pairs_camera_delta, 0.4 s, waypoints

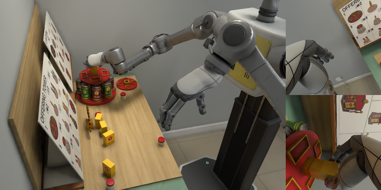R -287 -176 1462, -23 1 97, -97 10 -23, 29, tips 15 28 134, 26 72 135, 7 73 135, -11 46 60. L 107 53 674, -3 81 59, 90 -23 37, 104, tips 9 10 133, 25 -112 135, 7 -113 135, -11 -113 131. Base. Camera 948, 4 -81 -59

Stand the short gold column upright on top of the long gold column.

R: position x=+0 y=+1 z=+1 grip=+2 thumb thumb_x=+0 thumb_y=-1 thumb_z=+0 index index_x=+0 index_y=+1 index_z=+0 middle middle_x=+0 middle_y=+1 middle_z=+0 ring ring_x=+0 ring_y=+0 ring_z=+0 | L: position x=+0 y=+0 z=+0 rotation rx=+0.0 ry=+0.0 rz=+0.1 | base forward=+0 left=+0 turn_left=+0.0
